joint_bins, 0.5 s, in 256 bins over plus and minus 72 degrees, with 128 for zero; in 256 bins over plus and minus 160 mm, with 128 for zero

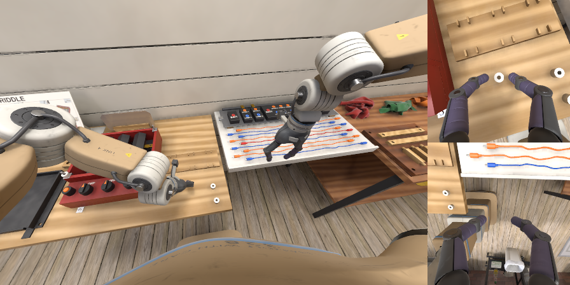R joints 125 37 -126 125 -64 15 -97, 327 -272 1049, -1 1 -100, -1 -100 -1, 45, tips 0 -31 146, 0 30 146. L joints 85 3 -123 111 -60 -46 -90, 366 84 886, 48 -12 -87, -25 -97 0, 36, tips 0 26 146, 0 -26 147. Torso joints 591. Base. Camera 93 -13 1456, 63 -10 -77, -15 -99 0

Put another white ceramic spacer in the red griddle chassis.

128 128 128 128 128 128 128 90 128 128 128 128 128 128 121 128 123 119 140 125 116 73 128 128 128 128 128 128 128 128 128 128
